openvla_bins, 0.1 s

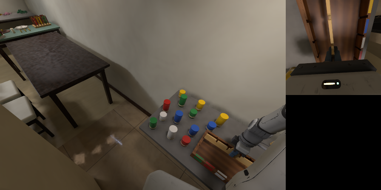R 488 323 669, -12 79 61, -67 39 -63, 5. Base. Camera 773, 0 -71 -71

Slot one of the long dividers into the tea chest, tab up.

128 129 129 128 128 128 0 128 128 128
